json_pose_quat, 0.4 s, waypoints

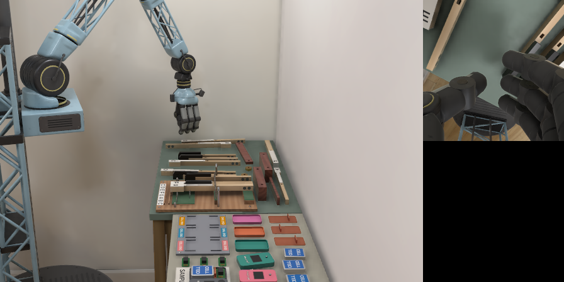R 621 161 126, 0 -4 -100, 24 -97 4, 16, tips 0 -20 175, 30 18 178, 0 19 178, -30 18 178. Camera 5 -2009 833, 30 90 -32, 95 -32 0
{"arm": {"position": [0.621, 0.161, 0.126], "rotation": [0.018, 0.992, 0.123, 0.000], "gripper": 0.016, "thumb": [0.000, -0.020, 0.175], "index": [0.030, 0.018, 0.178], "middle": [0.000, 0.019, 0.178], "ring": [-0.030, 0.018, 0.178]}}

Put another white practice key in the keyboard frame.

{"arm": {"position": [0.614, 0.248, 0.086], "rotation": [0.031, 0.994, -0.103, -0.003], "thumb": [0.000, -0.020, 0.176], "index": [0.030, 0.018, 0.177], "middle": [0.000, 0.018, 0.177]}}
